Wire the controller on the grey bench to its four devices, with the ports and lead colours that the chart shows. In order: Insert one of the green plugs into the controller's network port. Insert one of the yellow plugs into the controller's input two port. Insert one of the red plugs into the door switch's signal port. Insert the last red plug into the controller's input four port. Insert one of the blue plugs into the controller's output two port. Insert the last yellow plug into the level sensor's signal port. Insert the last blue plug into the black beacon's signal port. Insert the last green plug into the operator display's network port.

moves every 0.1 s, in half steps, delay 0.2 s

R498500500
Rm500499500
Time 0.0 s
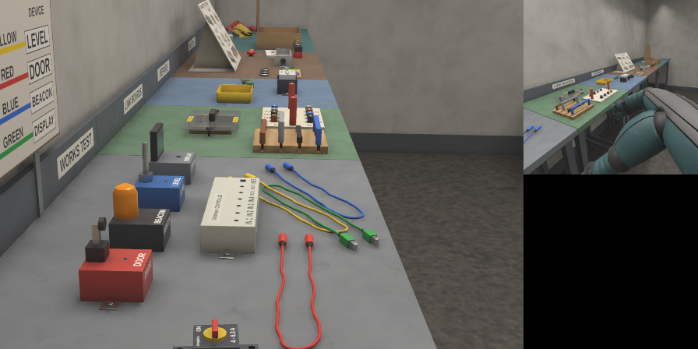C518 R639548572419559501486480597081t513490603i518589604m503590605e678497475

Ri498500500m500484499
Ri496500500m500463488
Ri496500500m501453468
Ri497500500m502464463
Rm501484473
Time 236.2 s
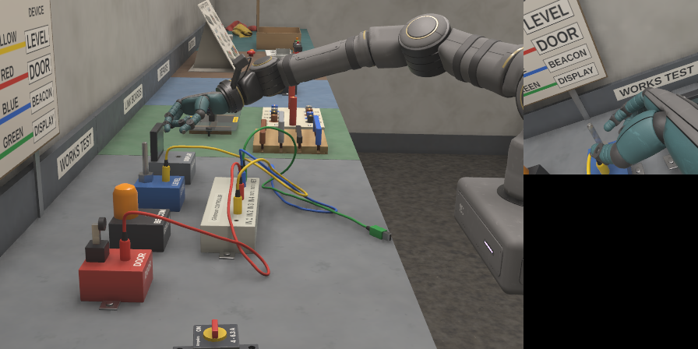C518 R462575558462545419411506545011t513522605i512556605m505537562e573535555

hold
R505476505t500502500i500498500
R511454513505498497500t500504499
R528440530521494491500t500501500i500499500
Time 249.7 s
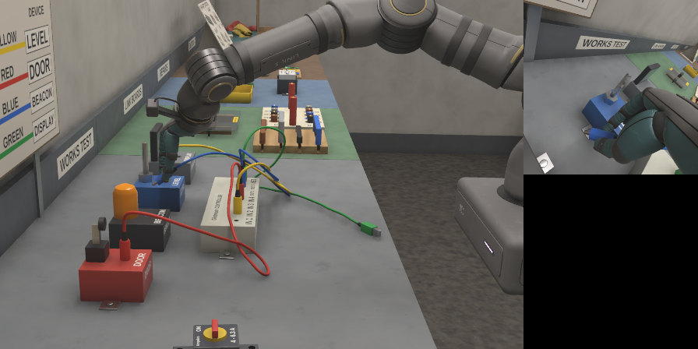C518 R461586527485599494459500591002t513530604i513551605m506537553e555521525

R503470472523436473500
R501472469525436473500
R502476467529436476500
R501480463530436479500
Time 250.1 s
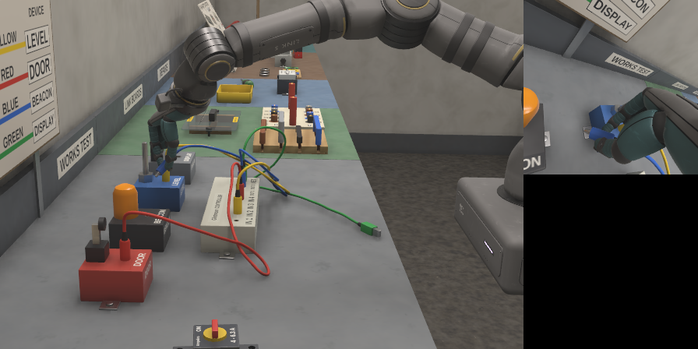C518 R461580524502600503429499570002t513530604i513551605m506537553e556519524

R499484461533436483500
R498488458532436485500
R498494458533436490500
R498500458535436492500
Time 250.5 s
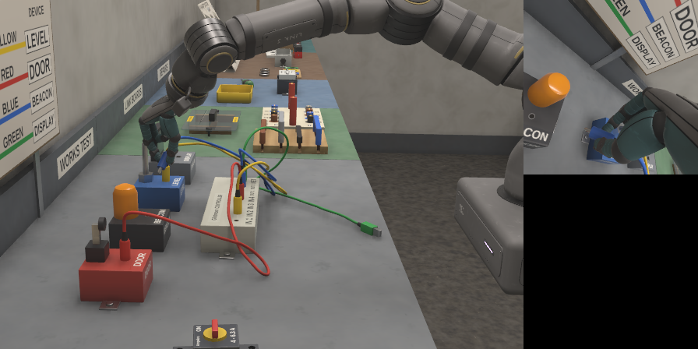C518 R462577518509597524408499539002t513530604i513551605m506537553e556517523

R496508460536436497500
R494512459537436499500
R493520461536436503500
R495524464536438505500
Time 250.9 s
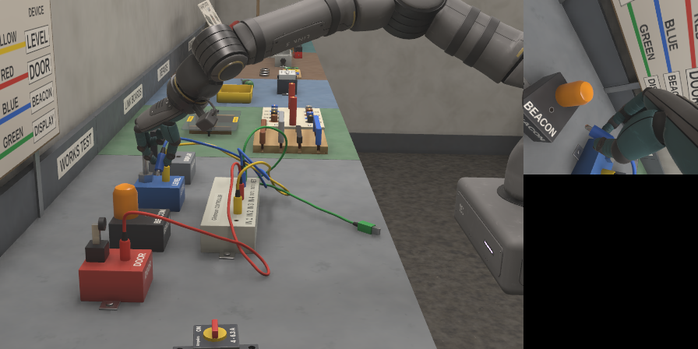C518 R461577512501589545400499503002t514530604i513551605m506537553e557515522

R495532472533438508500
R494538476531442510500e503500511
R492544484522456510500t500511497i502489496m500501500e497512512
R493544488513472505500t499511496i502488495
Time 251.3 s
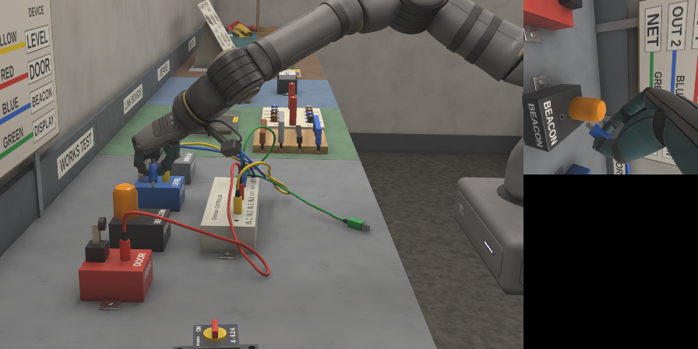C518 R459581507479578559406500467002t514530604i513551605m506537553e558513522

R493532494t499513496i502487495
R497516497
Ri502488496
hold
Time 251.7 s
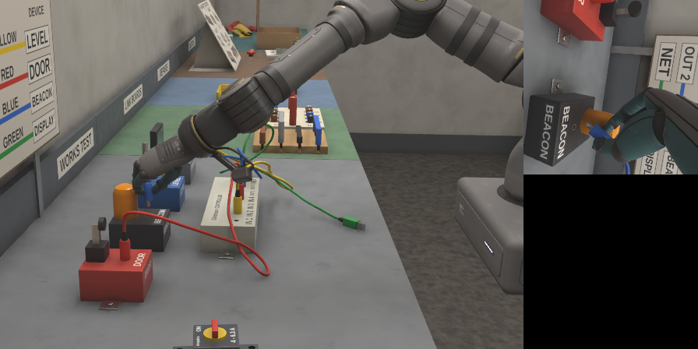C518 R457587504467572561412500452002t514529604i513550605m506538553e557516523

hold
hold
hold
R500498502
hold
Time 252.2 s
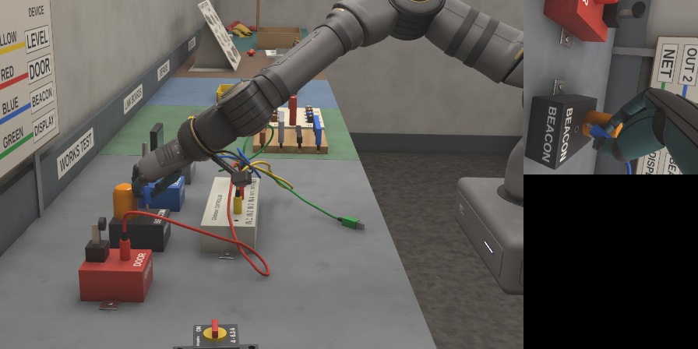C518 R457587505467572561412500452002t514530604i513551605m506538553e557516523

hold
R501500502507500504500
R501502502513500507500
R501506504525500515500
R499510504534500519500
R499512504538500522500
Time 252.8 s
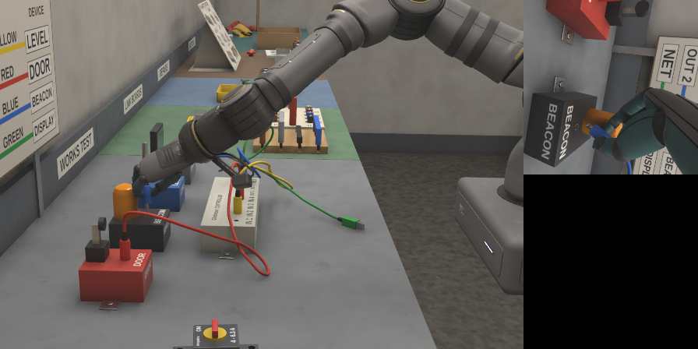C518 R457588505464567565412500452002t514530604i513551605m506538553e556516522

R499512504536500519500t498514495i502486495
R499508504527500515500t499517493i503484493
R499504504518500511500t499520492i503482492
R498502501t500521491i504481492
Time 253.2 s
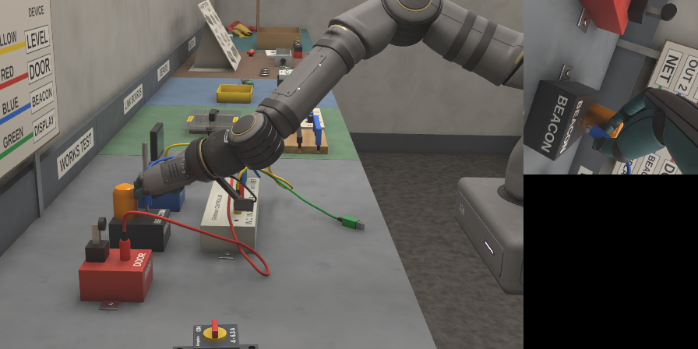C518 R457589506458548577412500452002t513529605i513550605m506538553e554519517

hold
Rt500522490i504481491
Rt500524489i504479490
Rt501525489
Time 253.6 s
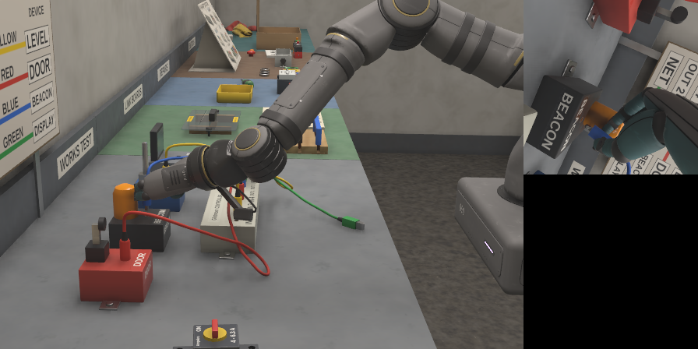C518 R457589506457544579412500452002t513529604i513549605m506538553e553520517

hold
hold
hold
R500500500
